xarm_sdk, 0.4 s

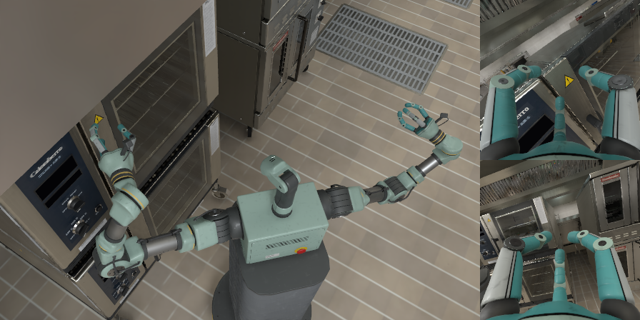R 361 -614 1342, 71 63 32, 63 -36 -69, 30, tips 0 -23 147, 19 12 147, -20 11 147. L 227 493 1679, 98 19 1, 19 -98 0, 67, tips 0 42 146, 36 -21 146, -36 -21 146. Camera -584 309 2709, 52 -14 -84, -22 -97 2
right.set_servo_cartesian([361.1, -614.5, 1342.2, -64.9, -40.6, -65.1])
right.set_gripper_position(178)
right.move_thumb(0.0, -23.2, 146.8)
right.move_index(19.4, 11.7, 146.5)
right.move_middle(-19.8, 11.2, 146.6)
left.set_servo_cartesian([227.5, 493.3, 1679.2, 21.4, -89.6, 169.8])
left.set_gripper_position(402)
left.move_thumb(0.0, 41.9, 146.5)
left.move_index(35.9, -20.7, 146.3)
left.move_middle(-35.9, -20.7, 146.3)

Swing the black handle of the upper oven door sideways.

right.set_servo_cartesian([360.7, -614.2, 1327.1, -64.9, -40.6, -65.1])
right.set_gripper_position(179)
right.move_thumb(0.0, -23.0, 146.1)
right.move_index(19.5, 11.9, 146.3)
right.move_middle(-20.2, 11.3, 146.3)
left.set_servo_cartesian([227.1, 493.2, 1663.6, 19.9, -89.6, 171.3])
left.set_gripper_position(404)
left.move_thumb(0.0, 42.1, 146.5)
left.move_index(36.5, -20.7, 146.1)
left.move_middle(-36.4, -20.7, 146.1)
